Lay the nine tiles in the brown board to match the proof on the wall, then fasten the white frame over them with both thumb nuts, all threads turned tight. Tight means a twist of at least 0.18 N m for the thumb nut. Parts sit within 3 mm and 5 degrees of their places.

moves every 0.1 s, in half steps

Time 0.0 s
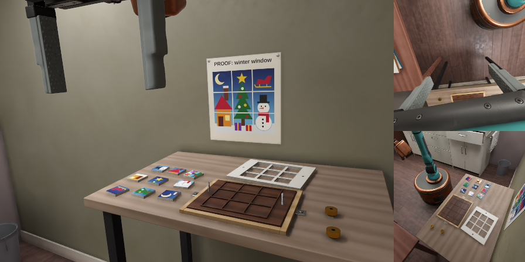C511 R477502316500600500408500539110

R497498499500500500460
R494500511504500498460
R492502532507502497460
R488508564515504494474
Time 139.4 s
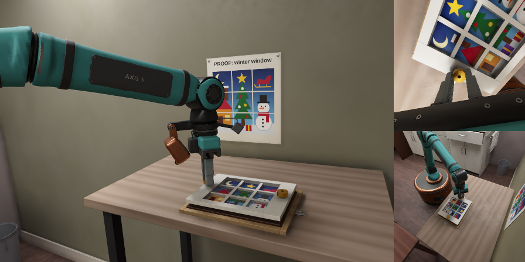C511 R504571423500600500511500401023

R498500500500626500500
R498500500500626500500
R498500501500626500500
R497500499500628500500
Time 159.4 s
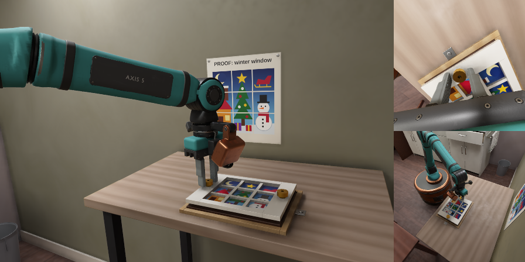C511 R504571423500600500569500572033

R499498499500380500500
R497498499500380500500
R497496499502380499500
R498496498502380500500
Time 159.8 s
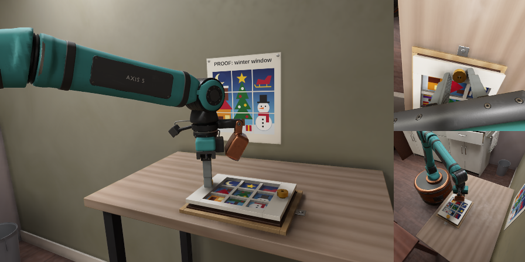C511 R504572423500600500496500600033

R498496500500380500500
R498496500500380500500
R498496499500378500500
R498496499500378500500
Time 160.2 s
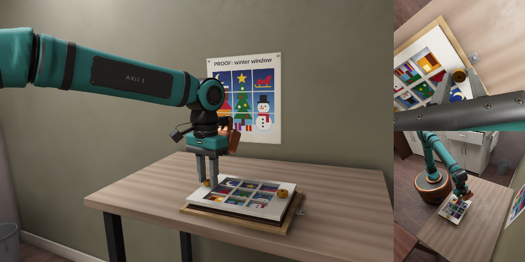C511 R504571423500600500426500567033

R497496500500380500500
R497498499500380500500
R497498499500380500500
R498496498500380500500
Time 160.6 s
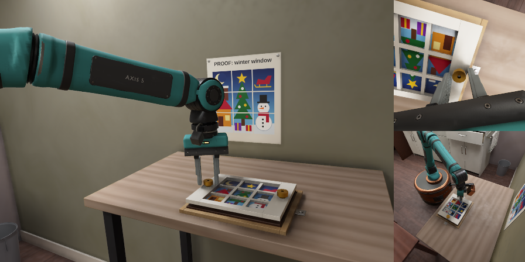C511 R504572423500600499400500493033

R498496500500380500500
R498496499500378500500
R498498499500378500500
R498496499499380502500
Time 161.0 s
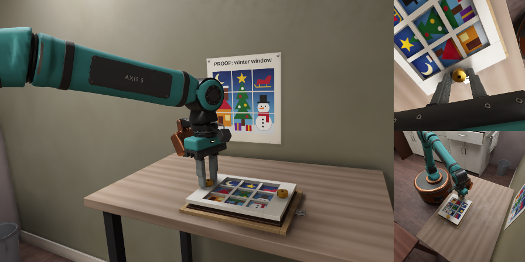C511 R504572423501600500436500423033

R499496498498380501500
R497496499500380500500
R497498499500402500500
R498496498500446500500
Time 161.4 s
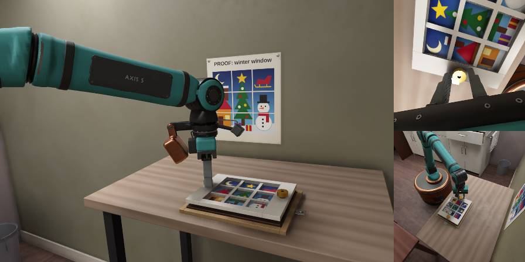C511 R504571423500600500506500400033

R498498500
R498496500500498500500
R496496499500500500479
hold
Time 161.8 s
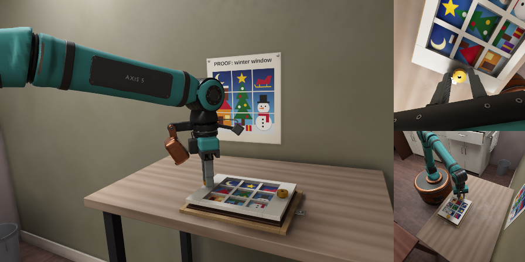C511 R504571423500600500514500401031

hold
hold
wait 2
R498498500500544500500
R498498500500590500500
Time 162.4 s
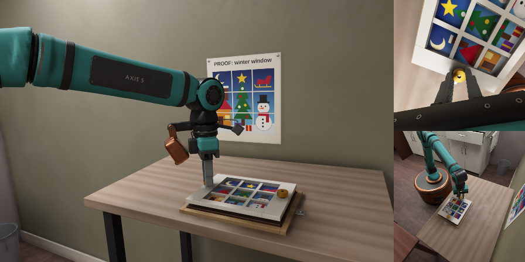C511 R504571423500600500506500400023

R498498500500618500500
R498498498500620500500
R497498499500620500500
R497498499500620500500
